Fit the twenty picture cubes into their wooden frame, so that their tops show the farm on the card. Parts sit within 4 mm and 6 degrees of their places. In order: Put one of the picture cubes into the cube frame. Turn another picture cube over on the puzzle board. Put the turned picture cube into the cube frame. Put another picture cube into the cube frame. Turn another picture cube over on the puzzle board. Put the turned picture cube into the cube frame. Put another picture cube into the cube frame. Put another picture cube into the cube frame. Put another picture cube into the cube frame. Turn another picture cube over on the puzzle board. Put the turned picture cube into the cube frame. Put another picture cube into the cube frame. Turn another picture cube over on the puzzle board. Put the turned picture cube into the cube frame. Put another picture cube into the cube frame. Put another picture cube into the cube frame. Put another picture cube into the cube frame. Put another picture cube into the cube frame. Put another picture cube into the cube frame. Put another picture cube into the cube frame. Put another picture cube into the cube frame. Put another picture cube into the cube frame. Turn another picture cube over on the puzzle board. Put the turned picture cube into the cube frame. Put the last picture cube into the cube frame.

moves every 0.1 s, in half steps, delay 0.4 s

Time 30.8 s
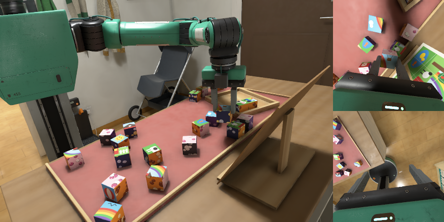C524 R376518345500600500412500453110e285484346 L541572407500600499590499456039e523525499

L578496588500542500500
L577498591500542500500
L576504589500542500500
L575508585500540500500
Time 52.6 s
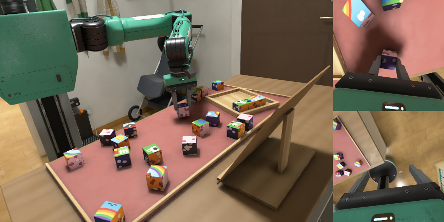C524 R376518345500600500412500453110e285484346 L507584446500600500402500478039e515517537

L502494485430500486500e433478605
L502494485419500483500e417480614
L500490485421500482500
L499490488437500488500
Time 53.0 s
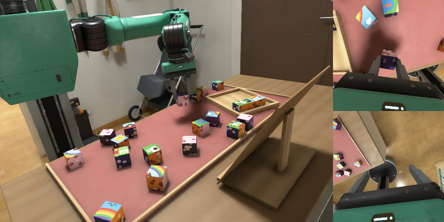C524 R376518345500600500412500453110e285484346 L508575444504598482403500478039e510514547

L498496492459500493500
L497528497478502496500
L496558501491502498509
L497564503
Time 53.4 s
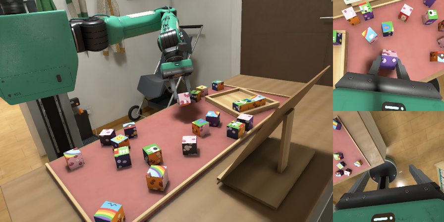C524 R376518346500600500412500453110e285484346 L509574441515575436403500477039e494510566

L499552504
L495536514
L492524523e491508511
L491520527
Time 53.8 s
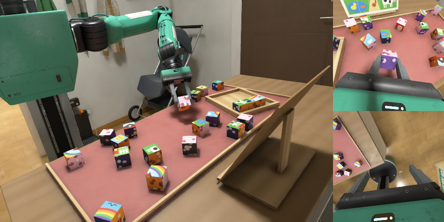C524 R376518345500600500412500453110e286484346 L509582441516568428402500478039e494512566

L492522525502498499512
L494516516
L497506505
hold
